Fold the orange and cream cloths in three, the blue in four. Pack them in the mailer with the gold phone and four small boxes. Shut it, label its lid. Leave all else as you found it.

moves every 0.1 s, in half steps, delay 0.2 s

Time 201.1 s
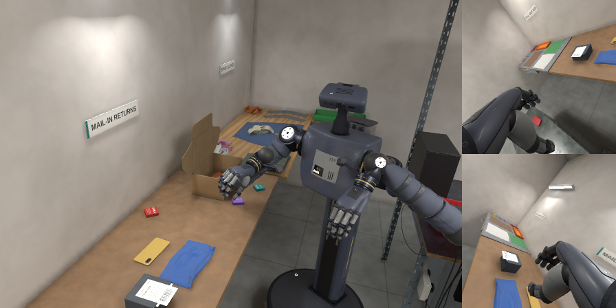C524 R504666518457582462439443445039t515520624i521574626m504574626r487575622l472576609e515697601 L587655458493600494574509566080t515501624i522406625m504406625r487405622l472404606e674650451

B499500478
B500500473
R496502500 B500500468
B500500464
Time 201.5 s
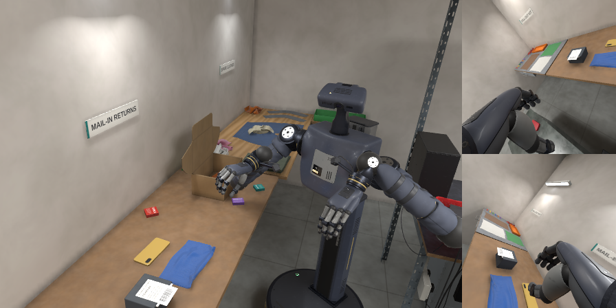C524 R501665526455582465436443449039t515520624i521574626m504574626r487575622l472576609e517697609 L581655461493600494578509562080t515501624i522406625m504406625r487405622l472404606e665650448

B500500461
L500498504 B500500457
B500500452
B500500448
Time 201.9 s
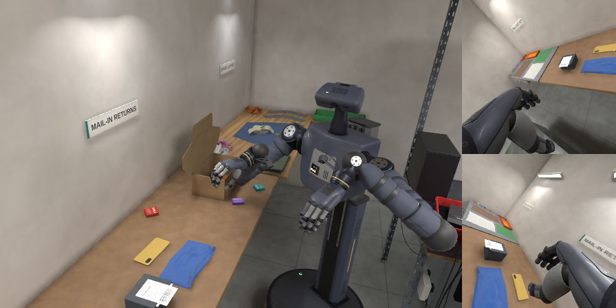C524 R495665540452582470430443456039t515520624i521574626m504574626r487575622l472576609e520697622 L567655467492600495585509553080t515501624i522406625m504406625r487405622l472404606e649650444

B500500444
B500500441
B500500438
B500500435
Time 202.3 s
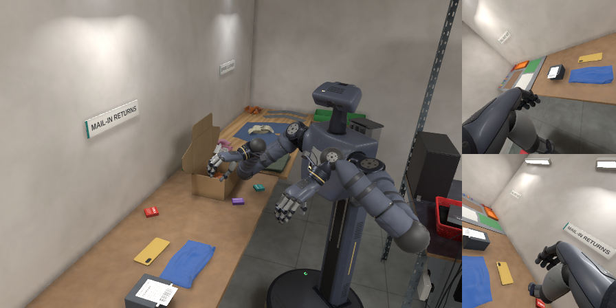C524 R490665562447582478424443468039t515520624i521574626m504574626r487575622l472576609e528697639 L549655478492600497592509538080t515501624i522406625m504406625r487405622l472404606e625650443

R500500502 B500500431
B500500428
L500500502 B500500426
B500500424
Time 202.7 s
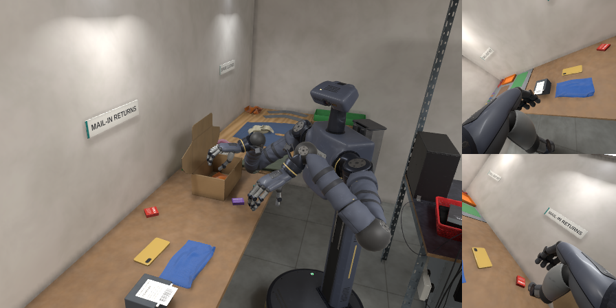C524 R488665590444582489419443484039t515520624i521574626m504574626r487575622l472576609e542697658 L529655495491600498598509519080t515501624i522406625m504406625r487405622l472404606e596650446

B500500422
B500500419
B500500417
L500498502 B500500416
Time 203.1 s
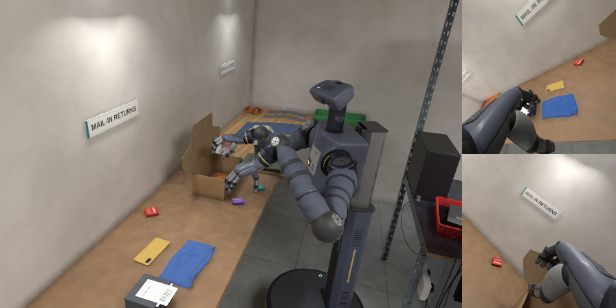C524 R492665618443582501418443501039t515520624i521574626m504574626r487575622l472576609e556697672 L514655517491600500600509499080t515501624i522406625m504406625r487405622l472404606e573650453

B500500415
B500500414
B500500413
B500500412
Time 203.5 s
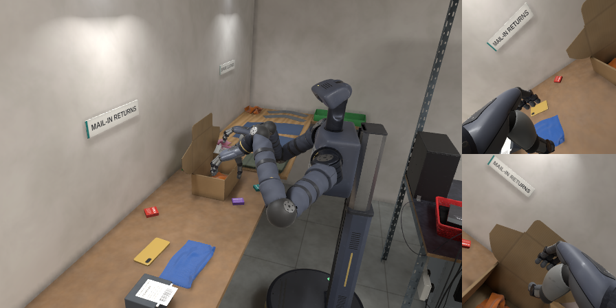C524 R508665654445582517421443524039t515520624i521574626m504574626r487575622l472576609e587697690 L499655552492600503595509471080t515501624i522406625m504406625r487405622l472404606e535650477

B500500412
B500500412
B500500413
B500500413
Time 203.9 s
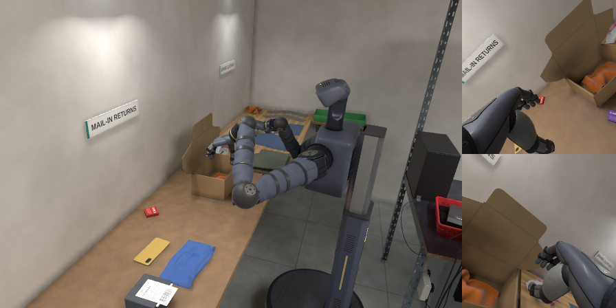C524 R530665683452582530430443544039t515520624i521574626m504574626r487575622l472576609e617697696 L495655586493600505584509447080t515501624i522406625m504406625r487405622l472404606e510650505

B500500414
B500500415
B500500416
B500500418
